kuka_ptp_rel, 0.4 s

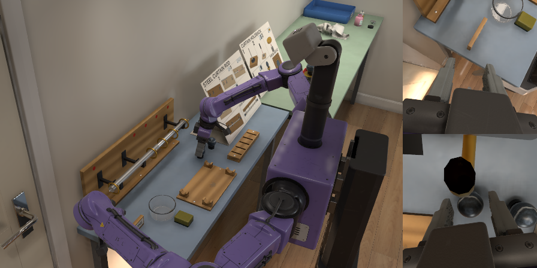R joints 112 65 53 112 -73 -74 57, 493 -293 40, 17 3 -99, 18 -98 0, 56. L joints 92 79 91 99 -33 -85 -34, 512 318 174, 16 -59 -79, -96 -27 0, 45. Torso joints 702. Base. Camera -23 1049 1073, 30 -78 -55, -92 -38 4

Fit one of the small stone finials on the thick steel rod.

R: PTP_REL {A1 -0.12, A2 -0.21, A3 -0.19, A4 -0.19, A5 -0.17, A6 0.37, A7 -0.08}
L: PTP_REL {A1 -0.01, A2 -0.03, A3 -0.01, A4 -0.05, A5 0.01, A6 0.00, A7 -0.01}
